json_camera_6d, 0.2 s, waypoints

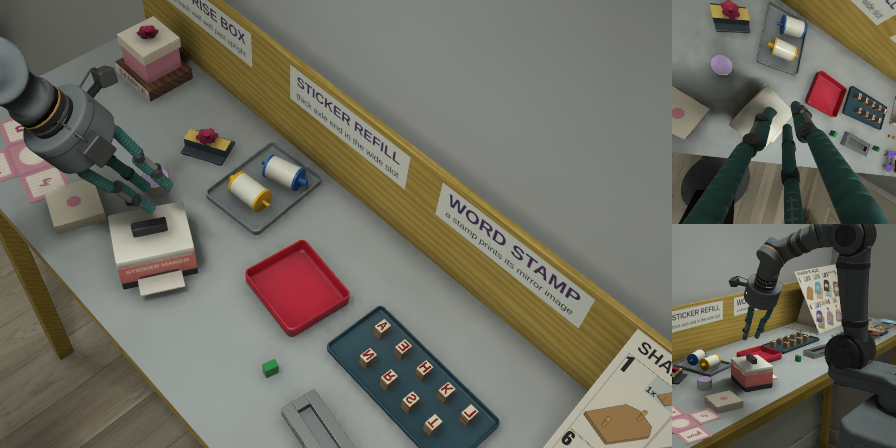R -268 -49 1150, 43 43 80, 85 -48 -20, 32. Base. Camera 1884, 5 -61 -79
{"arm": {"position": [-0.268, -0.049, 1.150], "rotation": [-0.298, -0.765, 0.570, 0.853, -0.481, -0.201], "gripper": 0.032}, "base": [0.000, 0.000, 0.000]}

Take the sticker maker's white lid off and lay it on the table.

{"arm": {"position": [-0.269, -0.040, 1.162], "rotation": [-0.298, -0.765, 0.570, 0.853, -0.481, -0.200], "gripper": 0.032}, "base": [0.000, 0.000, 0.000]}
